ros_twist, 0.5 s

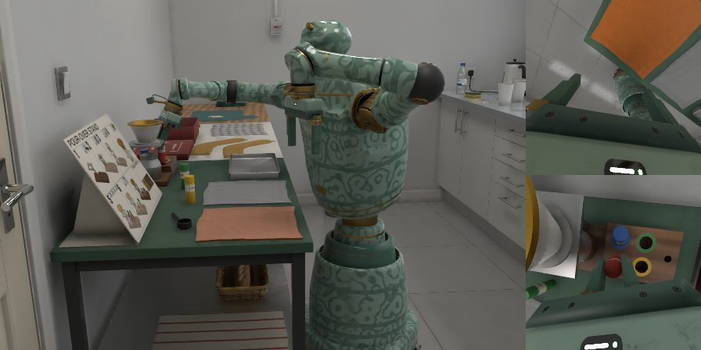R 605 -377 116, 43 -2 -90, -5 -100 0, 27. L 418 332 214, 0 0 -100, 0 -100 0, 110. Base. Camera 1085 1500 492, -41 -87 -25, -90 43 -2

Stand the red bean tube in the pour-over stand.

right_twist: {linear: {x: -0.001, y: -0.001, z: -0.024}, angular: {x: 0.00, y: 0.00, z: 0.00}}
right_gripper: {position: 0.015}
left_twist: {linear: {x: 0.000, y: 0.000, z: 0.000}, angular: {x: 0.00, y: 0.00, z: 0.00}}
left_gripper: {position: 0.110}
cmd_vel: {linear: {x: 0.000, y: 0.000}, angular: {z: 0.000}}
